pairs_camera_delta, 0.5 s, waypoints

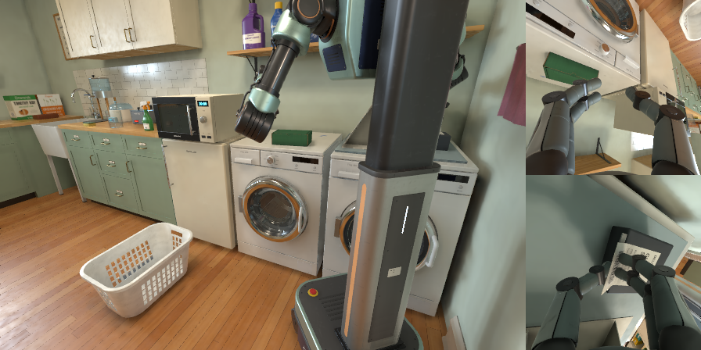R 906 -254 1292, 2 100 0, -3 0 -100, 2, tips 0 -7 143, 12 15 146, -12 9 146. L 11 -272 1131, -4 46 89, -98 15 -12, 34, tips 0 26 145, 12 -25 146, -12 -25 147. Base. Camera 1195, -3 -94 -35

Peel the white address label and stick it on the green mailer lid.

R: position x=-10 y=-48 z=-18 rotation rx=+7.0 ry=-5.3 rz=+8.6 grip=-2 thumb thumb_x=+0 thumb_y=+6 thumb_z=-2 index index_x=+0 index_y=-7 index_z=-2 middle middle_x=+0 middle_y=-8 middle_z=-3 | L: position x=+1 y=+0 z=+1 rotation rx=-0.1 ry=+0.0 rz=+0.1 grip=+1 thumb thumb_x=+0 thumb_y=+0 thumb_z=+0 index index_x=+0 index_y=+0 index_z=+0 middle middle_x=+0 middle_y=+0 middle_z=+0 | base forward=+0 left=+0 turn_left=+0.0
